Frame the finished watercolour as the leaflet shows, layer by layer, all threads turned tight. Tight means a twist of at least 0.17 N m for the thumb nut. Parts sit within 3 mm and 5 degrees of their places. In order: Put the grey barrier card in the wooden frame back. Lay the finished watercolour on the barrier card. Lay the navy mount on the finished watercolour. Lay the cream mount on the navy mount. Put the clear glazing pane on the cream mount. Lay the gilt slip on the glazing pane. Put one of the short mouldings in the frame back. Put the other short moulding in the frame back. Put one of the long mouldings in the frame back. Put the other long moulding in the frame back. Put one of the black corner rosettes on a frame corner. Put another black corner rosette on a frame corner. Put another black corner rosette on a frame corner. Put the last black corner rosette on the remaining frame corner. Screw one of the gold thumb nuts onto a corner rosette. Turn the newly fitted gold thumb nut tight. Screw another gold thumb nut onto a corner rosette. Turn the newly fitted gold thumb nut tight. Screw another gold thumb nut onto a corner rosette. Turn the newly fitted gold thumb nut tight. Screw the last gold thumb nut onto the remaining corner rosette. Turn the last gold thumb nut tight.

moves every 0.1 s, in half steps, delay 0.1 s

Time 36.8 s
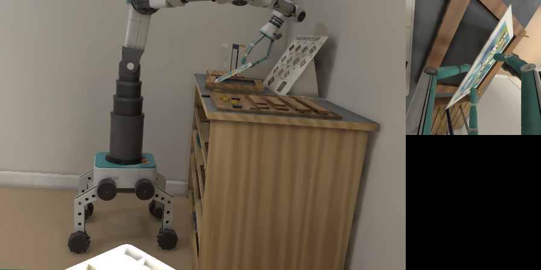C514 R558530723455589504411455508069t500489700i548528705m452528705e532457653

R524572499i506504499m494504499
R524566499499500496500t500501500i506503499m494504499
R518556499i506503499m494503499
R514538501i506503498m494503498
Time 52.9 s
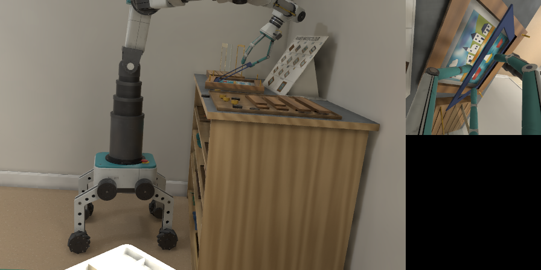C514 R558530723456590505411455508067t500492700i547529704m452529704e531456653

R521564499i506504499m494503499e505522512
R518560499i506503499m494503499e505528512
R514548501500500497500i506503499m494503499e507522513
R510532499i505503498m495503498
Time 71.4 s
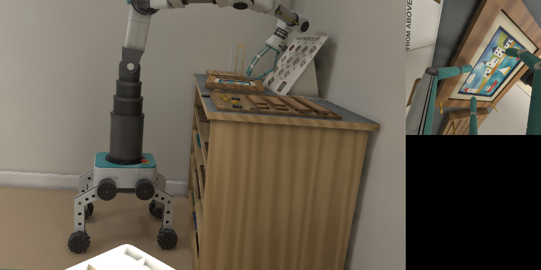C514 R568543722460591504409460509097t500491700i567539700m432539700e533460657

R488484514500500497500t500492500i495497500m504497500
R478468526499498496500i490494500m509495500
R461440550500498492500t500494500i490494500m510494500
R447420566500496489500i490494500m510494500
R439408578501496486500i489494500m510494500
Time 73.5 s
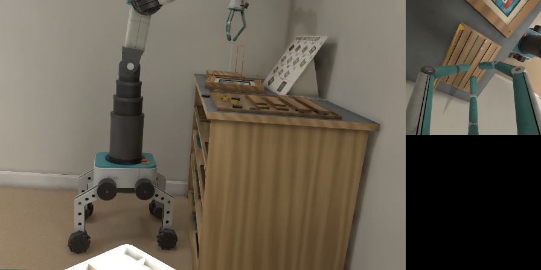C514 R540503799495600500400495497022t500485699i516510699m484509699e526430711

R492500559
R496500531i500500501
hold
hold
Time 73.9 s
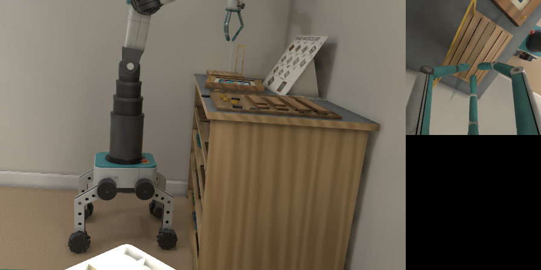C514 R539503811500600499400499496020t500484699i515509699m486508699e522431723

R497498500
hold
hold
hold
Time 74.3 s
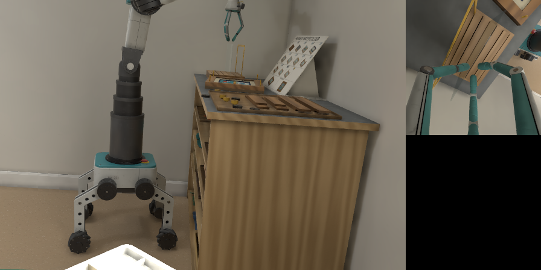C514 R540503811500600500400500496020t500484699i515509700m486508699e521431723

hold
R499498499
hold
hold
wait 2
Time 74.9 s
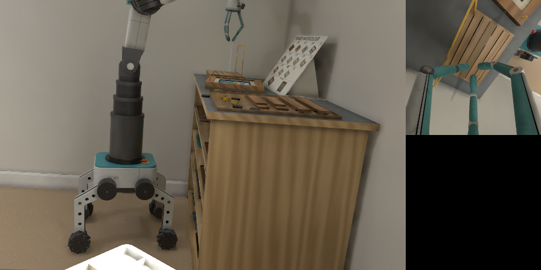C514 R540503811500600500400500496020t500484699i515509700m486508699e522431723

R496510501
R496524501500498500500
R497536500
R499536501
R499528501
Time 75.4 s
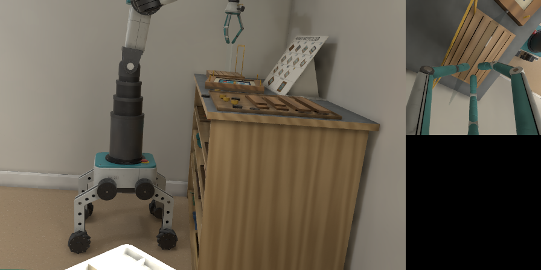C514 R540507811500600500400500495020t500484699i515509700m486508699e522433723

R497518503
hold
hold
hold
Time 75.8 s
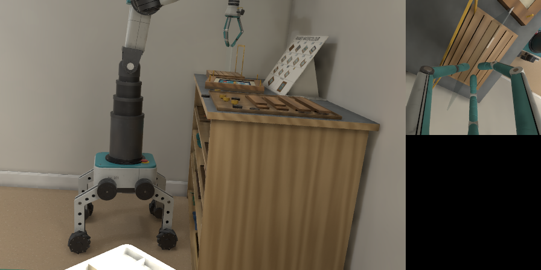C514 R540510811500600500400500495020t500484699i515509700m486508699e523434723

hold
R497498500t500504501i495497500m504498501
hold
Rt500504500i495497500m504498500
Rt500506500i495497500m506497500
Rt500506500i495497500m505497500
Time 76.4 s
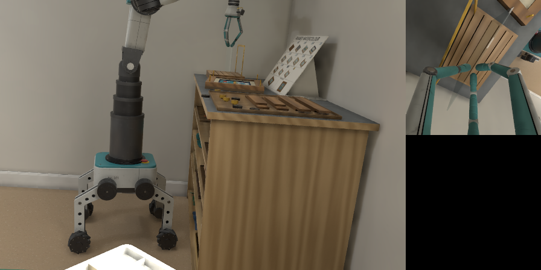C514 R540510811500600500400500495011t500488700i510506700m489506700e523434723

Rt500505500i495497500m505497500
Rt500502499i498498499m502498499
Rt500509496i490493495m511493495
Rt500517493i481488490m519488490
Rt500522490i475484486m525485486
R496494501m523485487
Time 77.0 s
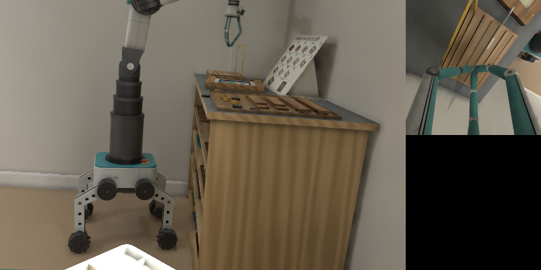C514 R540511811500600500400500495000t500493699i505504699m496504699e523434723

R496486501i477484487
R497474503t500519492
R499462501m522484488
R497454500
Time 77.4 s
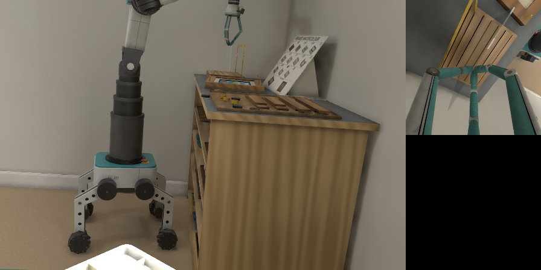C514 R540508811500600500400500495000t500494698i504504699m496504699e523434723

R497446500
R497450497
R496460493
R498476483e499484484
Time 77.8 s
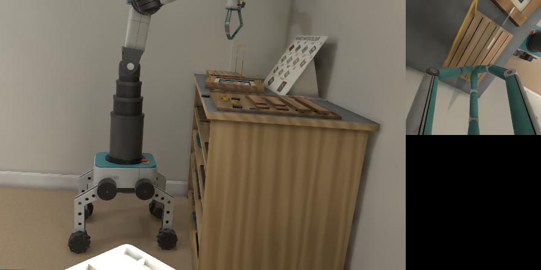C514 R540500811500600500400500495000t500494699i504504699m496504699e521431723

R500484467
R502490441i478483488
R502494408
R503496383
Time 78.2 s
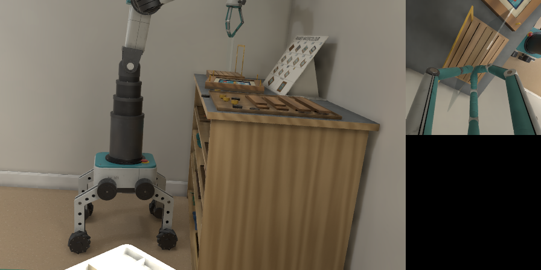C514 R540498804500600500400500495000t500494699i504504699m496504699e522427718

R505496367
R503496366
R503498366i478483487m521483488
R503498366e502492373
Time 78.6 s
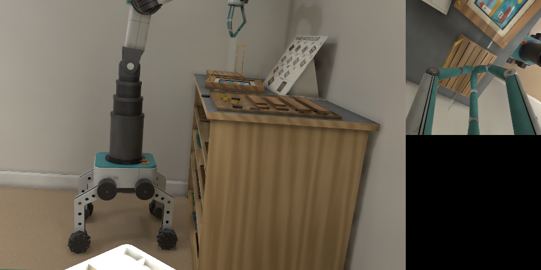C514 R541498782500600501400500495000t500494699i504503699m496503699e526424696

R503498366e496498372
R499498367e489500374
R493500370497496500500
R486504371497490500500
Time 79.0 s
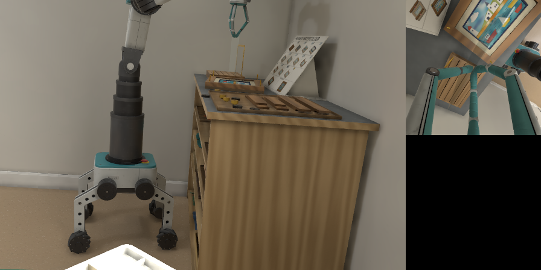C514 R542498759500600501400500495000t500493699i504503699m496503699e526423674

R475508373497484500500t500520492i479482488
R466512381499480501500
R461512397499478501500
R463510417499480501500
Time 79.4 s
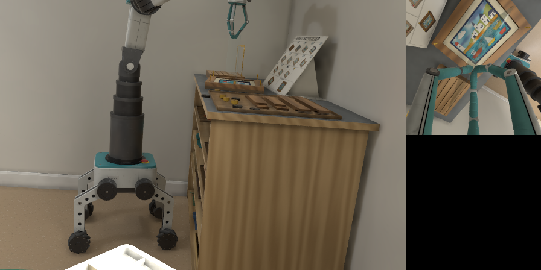C514 R538500738500600500401500486000t500493699i504503699m496503699e522426653

R467508435499482501500
R473506454499486501500
R483504470
R488502484500494500500m520483489
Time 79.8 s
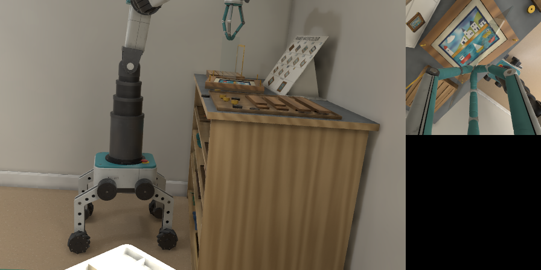C514 R533502727500600500403500476000t500493699i504503699m496503699e518430640

hold
R496498498
hold
hold
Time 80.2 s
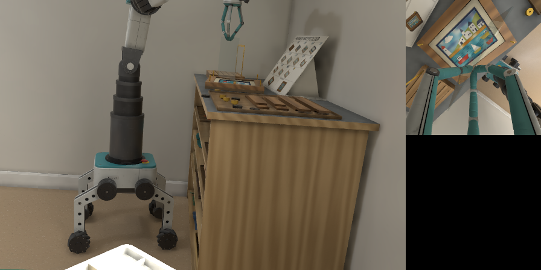C514 R532502725500600501403500474000t500493699i504503699m496503699e517431638

R497502503497500500500
R497506503i480481488m520482488e500498503
R496508504497502500500
R496506504499504499500
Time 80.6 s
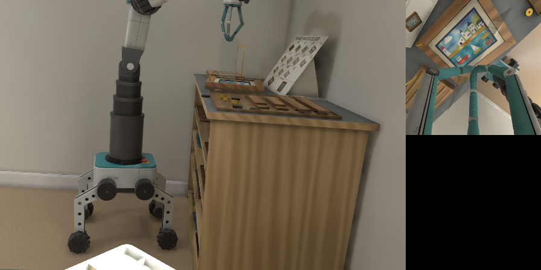C514 R532503725500600499403500474000t500493699i504502699m496502699e517431638

R491504503499506499500
R486504502499510499500
R472502505500522500500
R456500506500534500500
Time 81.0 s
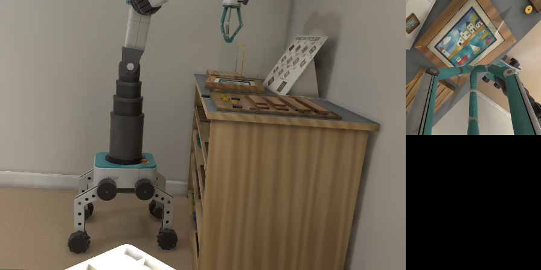C514 R531505725500600499402500478000t500493699i504502699m496502699e517430639

R443498506500542500500t500521491m519483489
R443496506500544500500
R456496506500536500500
R470498503500524500500
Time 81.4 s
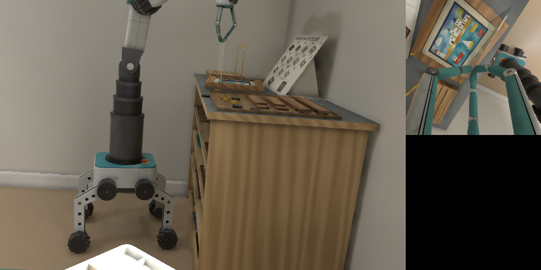C514 R523505726500600499400500502000t500492699i504502699m496502699e516428639

hold
hold
R497498503
hold
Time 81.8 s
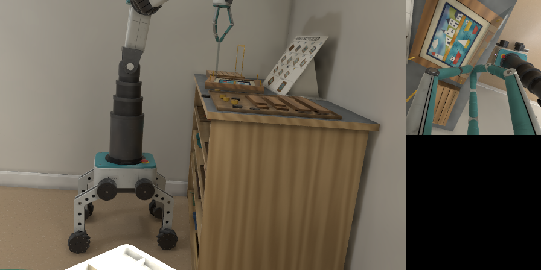C514 R520505726500600499400500509000t500492699i504502699m496502699e515427639

R497500503
R501500501500500503500
R521500499501500513500t500522491i481482488m518483489
R547502497502500526500e513530493
R572506496503500535500
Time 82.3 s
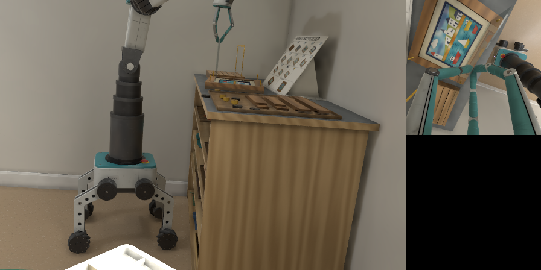C514 R521505726498600499400498509000t500492699i504502699m496502699e516428639

R587512493504500543500
R592520493504500545500
R594528492504500543500
R591538495503500538500
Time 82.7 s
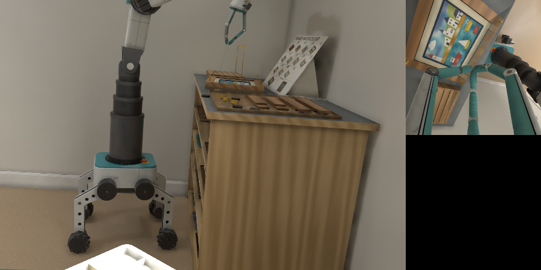C514 R533507725475597501404475509000t500492699i504502699m496502699e521436641

R587546493503500533500
R579554494502500526500
R571558494502500517500i476487488m524487488
R557558496501500510500
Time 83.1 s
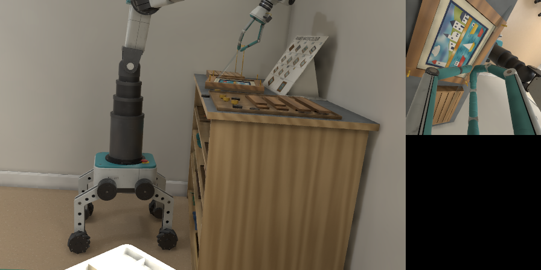C514 R547514724454589503411454508000t500492699i504502698m496502699e528445649

R544552497t500522491e519530532
R528540498
R516526499
hold
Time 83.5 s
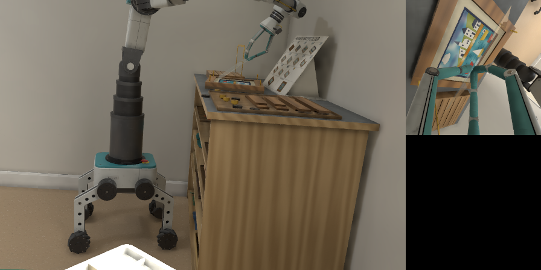C514 R556523723449586504414449508000t500491700i504503699m496503699e531451655

hold
R499500501499500499500
hold
hold
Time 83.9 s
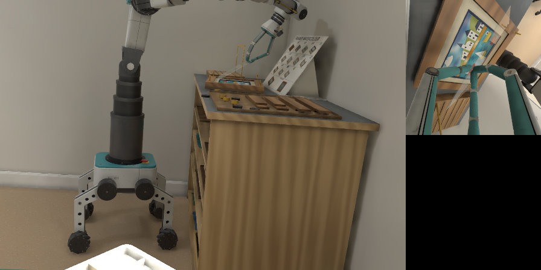C514 R557524723450586504414450508000t500491700i504503699m496503699e532452655

hold
Rt500501499i506502499m494502499
Ri511505503m489505503
R497498503i513506504m487506504
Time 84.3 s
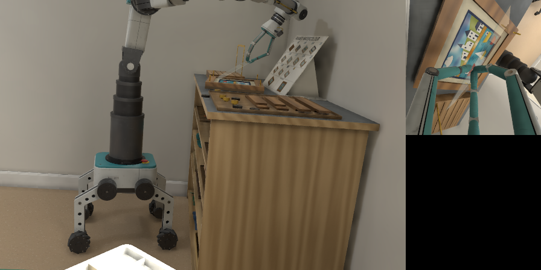C514 R557525723450586504414450508002t500491700i505504698m495504698e532452655

Rt500502499i513506503m487505503
Rt500502500i513507503m487506503
Ri512507502m488507502
Rt500501501i512507502m488508502
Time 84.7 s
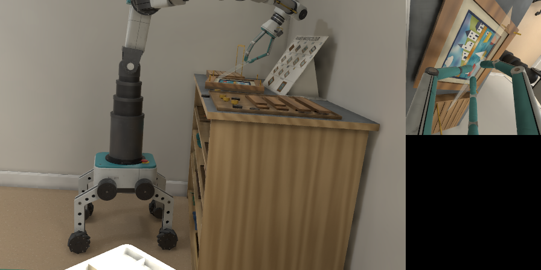C514 R557525723450587503414450508027t500492699i523513703m478512703e532452655

Ri513507502m488508502
Rt500500501i513507501m487507501
Rt500499500i513508501m487507501
Rt500499499i512507500m488507500
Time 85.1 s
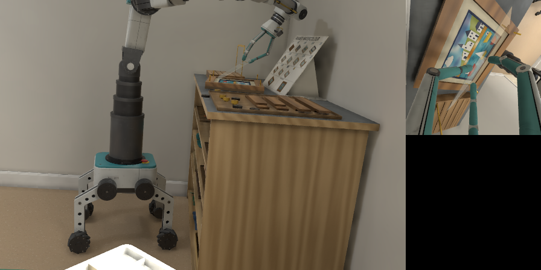C514 R557525723450587504414450508051t500491701i538522705m462522705e532452655

Rt500500498i511507499m489507499
Rt500500498i509505499m491506499
Rt500502498i509505498m491505498
R497502500500500497500t500503499i509505498m491505498
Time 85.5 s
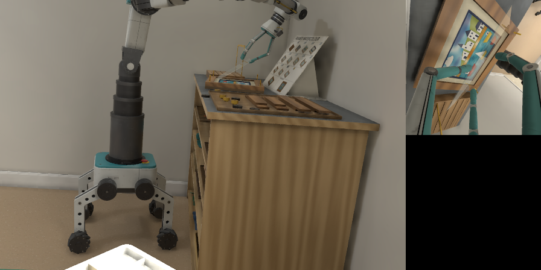C514 R557525723450587504414450508073t500490699i551530704m449530704e532452655

R500512500500500489500t500504500i508505498m491505498
R504528499501500486500t500504502i508505498m491505498
R513546499501502483500i508505497m491505497
R518560499499502487500t500501502i507504498m493504498
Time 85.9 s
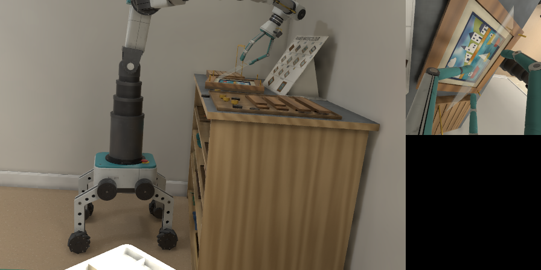C514 R558528723455589504411455508087t500493700i562536702m438536702e531452654

R521568499t500499500i505503498
R520568498500500494500t500496499m498501499
R518566499t500496498
R516554499t500496499
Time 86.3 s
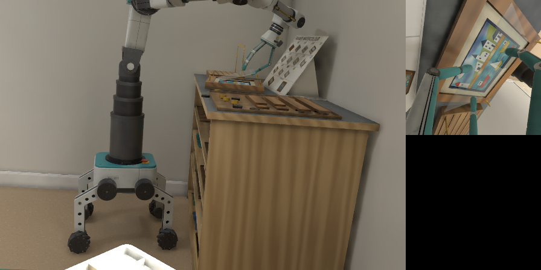C514 R562540722459591504409459508098t500491700i568539699m433539700e532456654

R511536500t500499498
R508516500t500502498
R508506500t500506499
R511500500t500505501
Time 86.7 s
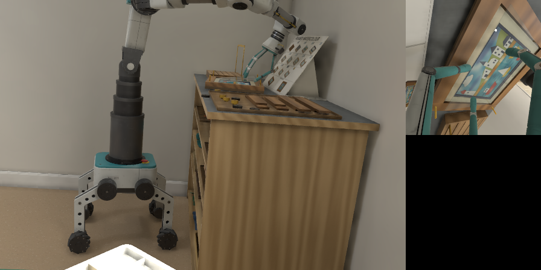C514 R565546722460591504409459508099t500489698i568539699m432539699e533460656

R514498501t500504501
R511496500t500504501
R508494500t500502501
R503492500t500500501
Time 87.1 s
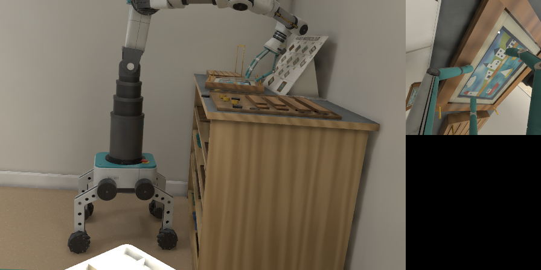C514 R567546722460591504409459508096t500494700i568539699m432539699e533461657

R501486501t500496501
R499482501t500494499
R499480501t500496499
R499484501t500500499
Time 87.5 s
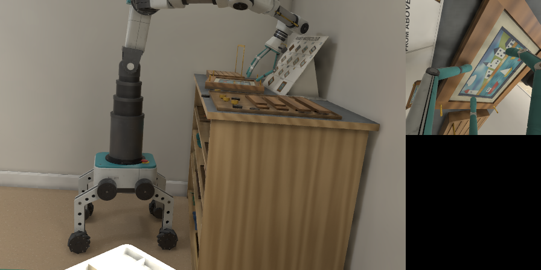C514 R568544722460591504409460508099t500489700i568539699m432539699e533460657

Rt500502500
Rt500502500
R496496501t500501500
hold
hold
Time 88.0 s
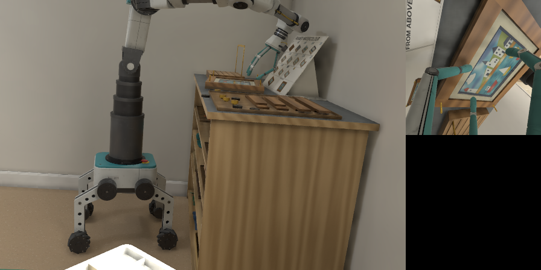C514 R568543722460591504409460508098t500491700i568539699m432539699e533459657

hold
hold
R494484514499500499500t500493500i495497500m505497500
R488466528499498496500i490494500m510494500e501478513
R481438553500496492500i489494500m511494500e499458520
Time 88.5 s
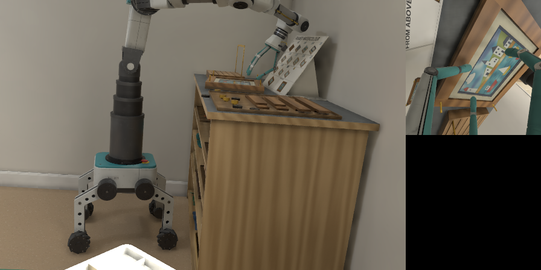C514 R567542723460592504409460508096t500487700i565538699m435538699e533459657

R475416570500496489500i489494500m511494500e498448524
R472402581501496486500i489494500m511494500
R469398587501496486500i489494500m511494500
R467398588499496484500i489494500m511494500
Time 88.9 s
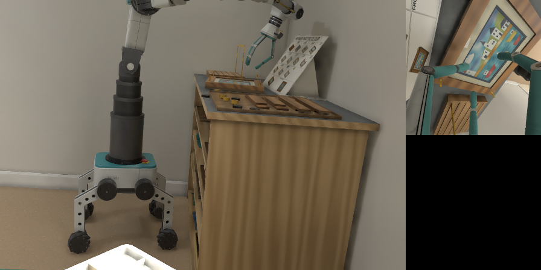C514 R564529734466594503406466506076t500484700i551530699m449529699e533451661

R468400592501496486500i489494500m511494500
R470406597499496484500i490494500m510494500
R471416604501494486500i490494500m510494500
R473428612499494484500i490494500m510494500
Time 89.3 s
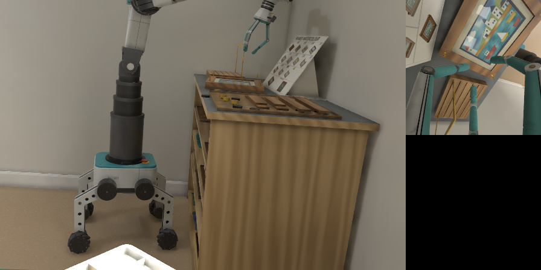C514 R560513749475597502403475504056t500484700i538522699m463522699e532441669

R475438619501494483500i490494500m510494500
R477452625501496483500i490494500m510494500e489464603
R480462628501496483500i490494500m510494500
R483478631499496484500i490494500m510494500
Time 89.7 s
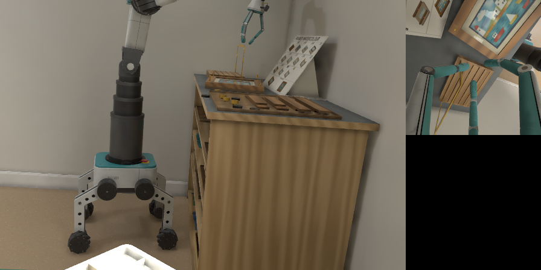C514 R557503769484599501401484501037t500484700i525515699m475515699e531434685

R485488634499496484500i490494500m509494500
R487496635499496484500t500505498i495497498m505497498
R487500633502494485500t500499500i499499500m501500500
R486500625501494486500t500501500i498499500m502499500
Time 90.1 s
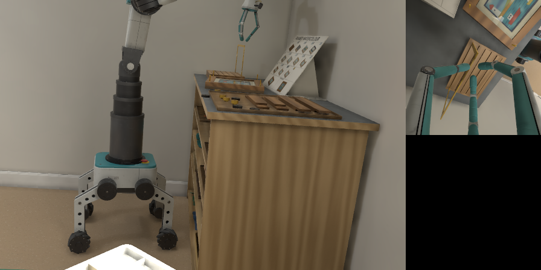C514 R556502791492600500400492498019t500487699i515509698m485508698e528432706

R487500613501496486500t500506498i489494497m511494497
R490500586500498489500t500516494i479488492m521488492
R494500558500498492500t500499500i500499500m500500501
R496500528t500491503i509505504m491505504
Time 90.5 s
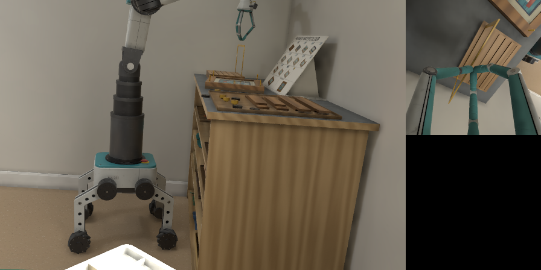C514 R555502809499600500400499496000t500494696i505503695m495503695e522434725

hold
hold
hold
R496510501
R497522503
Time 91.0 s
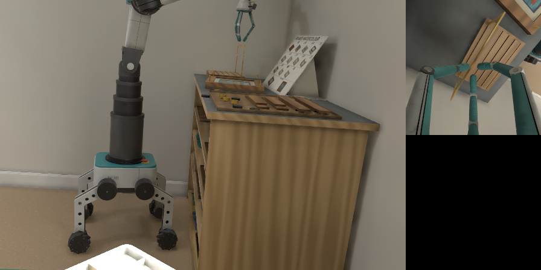C514 R555502811500600500400500495019t500484699i514508699m486508699e521435728

R497534503
R499534501
R497528500
R497518500501500499500
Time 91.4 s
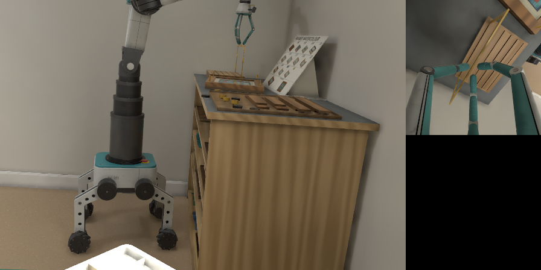C514 R555507812500600500400500495019t500484699i514508699m486508699e521437728

R497510500
hold
hold
hold
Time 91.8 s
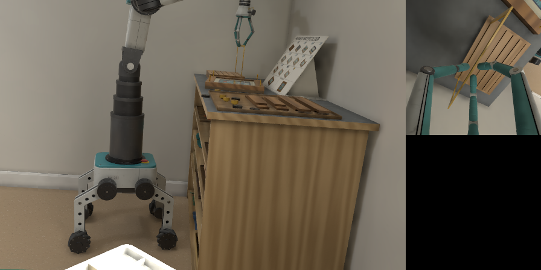C514 R555510812501600500400501495019t500484699i514508699m486508699e522438727

Rt500503500i498499500m502499500
Rt500505500i496498500m504498500
Rt500505500
Rt500505500i496498500m504498500
Rt500505500i496498500m504498500
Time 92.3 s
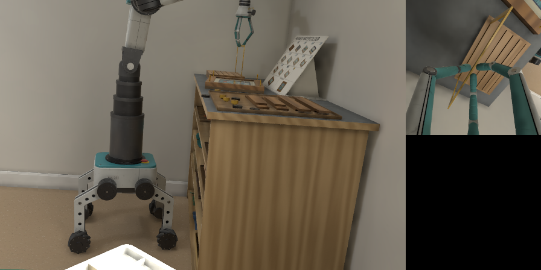C514 R555510812500600500400500495011t500489699i511506699m489506699e522438727

Rt500505500i496498500m504498500
Rt500500499i496497500m504497500
Rt500499500i496497500m500499500
Ri495496500
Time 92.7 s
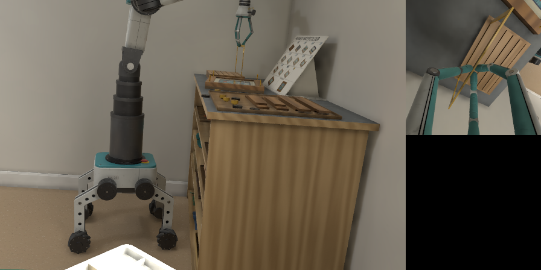C514 R555509812500600501400500495005t500492700i507505700m493505700e522438727

Rt500504499i497497498m504497498
Rt500510496i491494495m511493495
Rt500514494i486491491m517490492
R497496500t500514495i484490492m517490493
R497490500
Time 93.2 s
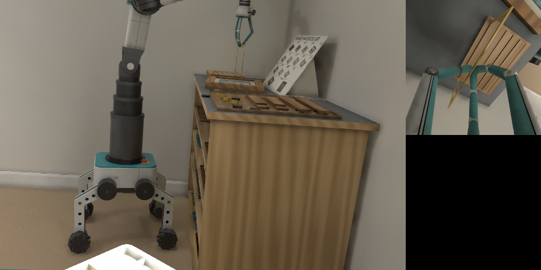C514 R555510812500600500400500495000t500492699i504503699m495503699e522438727

R497480500m516490493
R497466500t500513495
R496456501
R497448500
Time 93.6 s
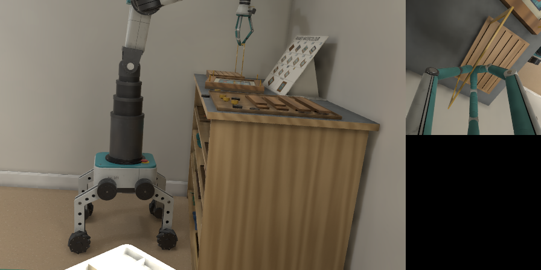C514 R555507811500600500400500495000t500492699i504503699m496503699e522437727

R497448497
R499458493499500501500
R498472486
R500482465
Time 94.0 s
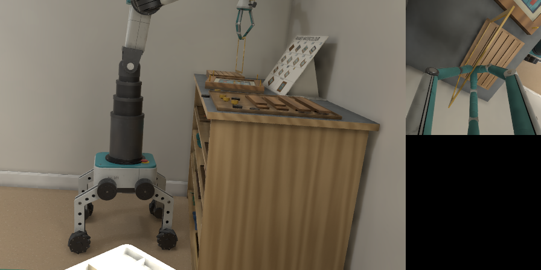C514 R555499811500600500400500495000t500492699i504503699m496503699e520434728

R499490438
R502494402e529466396
R503496377e532468370
R504496360e528470359
